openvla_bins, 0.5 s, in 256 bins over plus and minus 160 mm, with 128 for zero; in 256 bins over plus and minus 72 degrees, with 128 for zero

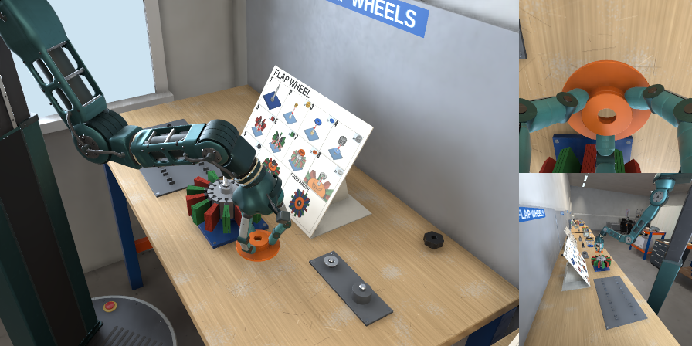R -2 136 980, 1 83 56, -100 1 0, 39, tips 0 -26 152, 25 14 152, -24 14 152. Base. Camera 765, 0 -83 -56

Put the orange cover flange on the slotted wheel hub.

88 39 182 128 103 111 41 128 128 128 128 128 128 128 128 128 128 128 128
